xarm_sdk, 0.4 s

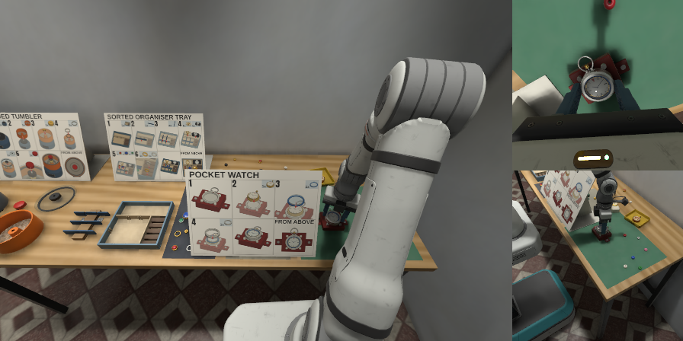R 449 -162 48, 0 0 -100, -44 -90 0, 54. Base. Camera 6 146 716, 72 -3 -69, -5 -100 0
arm.set_servo_cartesian([449.3, -162.3, 47.9, -179.8, 0.2, -25.8])
arm.set_gripper_position(420)
base.move(0.0, 0.0, 0.0)

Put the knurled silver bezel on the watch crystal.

arm.set_servo_cartesian([448.4, -162.1, 46.8, -179.8, 0.2, -26.4])
arm.set_gripper_position(536)
base.move(0.1, 0.0, 0.0)
